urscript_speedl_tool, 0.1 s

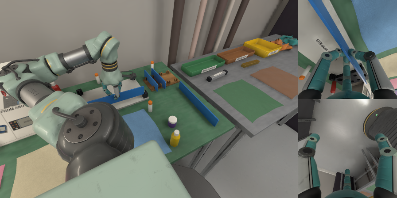R 466 276 -442, 0 100 0, -47 0 88, 142, tips 0 -82 147, 71 41 147, -71 41 147. L -160 441 460, -5 100 -3, 50 -1 -87, 0, tips 0 10 146, 6 -5 144, -4 -5 145. Base. Head 62 45. Camera 526, 0 71 71, 100 0 0

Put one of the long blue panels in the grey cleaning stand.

speedl(in_tool([0.000, 0.000, 0.000, 0.00, 0.00, 0.00]), a=5) # right
rq_move(0) # right
set_thumb([0.000, 0.000, 0.000]) # right
set_index([0.000, 0.000, 0.000]) # right
set_middle([0.000, 0.000, 0.000]) # right
speedl(in_tool([0.000, -0.001, 0.007, 0.00, 0.00, 0.00]), a=5) # left
rq_move(195) # left
set_thumb([0.000, 0.000, 0.000]) # left
set_index([0.000, 0.000, 0.000]) # left
set_middle([0.000, 0.000, 0.000]) # left
set_base([0.000, 0.000, 0.00])
set_head([0.00, 0.00])
